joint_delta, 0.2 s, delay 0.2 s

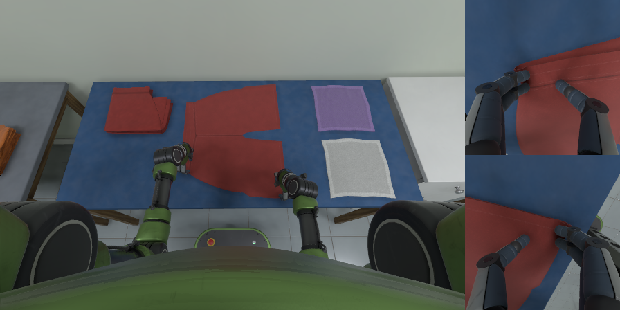R joints 3 -25 101 22 -41 145, 346 -207 798, 0 -1 -100, -94 -35 1, 40, tips 0 -29 146, 12 28 147, -12 27 147. L joints 1 -8 89 19 -44 150, 459 204 799, -1 0 -100, 94 -34 -1, 40, tips 0 30 146, 12 -28 146, -12 -28 147. Torso joints 752. Base. Head 0 66. Camera 90 0 1735, 41 0 -91, 0 -100 0

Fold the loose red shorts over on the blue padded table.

R500501496501501499487t500505500i500493500m500492500 L499502494499499501480t500498500i500507500m500507500 B500500500 E499500
